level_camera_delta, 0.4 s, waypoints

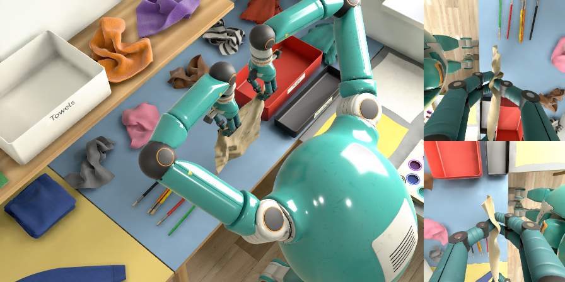R 104 1317 1092, 3 100 -2, 75 -3 -66, 0, tips 0 -5 143, 12 6 145, -12 6 145. L -11 1318 962, 1 100 -1, -76 1 65, 0, tips 0 5 143, 12 -8 145, -12 -7 146. Base. Camera 1614, -3 82 57, 100 4 0

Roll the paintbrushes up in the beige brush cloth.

R500500500499501500500t500509495i500492496m500491496 L500500500500500500501t500493496i500506498m500508497 B500500500
